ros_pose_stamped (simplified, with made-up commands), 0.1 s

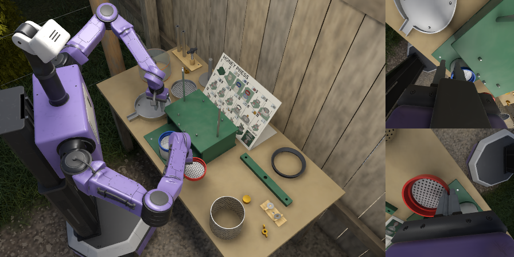R 428 -168 123, 1 0 -100, -98 22 -1, 4. L 413 147 191, 1 0 -100, 83 -55 1, 22. Base. Camera 272 -870 1394, 17 57 -80, 95 -30 -1
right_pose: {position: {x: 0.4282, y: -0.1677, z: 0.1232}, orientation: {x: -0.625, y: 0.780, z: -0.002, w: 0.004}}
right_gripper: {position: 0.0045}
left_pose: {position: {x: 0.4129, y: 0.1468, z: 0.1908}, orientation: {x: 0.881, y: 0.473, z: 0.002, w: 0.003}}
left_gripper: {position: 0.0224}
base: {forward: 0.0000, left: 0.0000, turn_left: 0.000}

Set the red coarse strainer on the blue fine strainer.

right_pose: {position: {x: 0.3925, y: -0.1120, z: 0.1453}, orientation: {x: -0.650, y: 0.760, z: 0.001, w: -0.001}}
right_gripper: {position: 0.0000}
left_pose: {position: {x: 0.3942, y: 0.2136, z: 0.1711}, orientation: {x: 0.845, y: 0.535, z: -0.001, w: 0.000}}
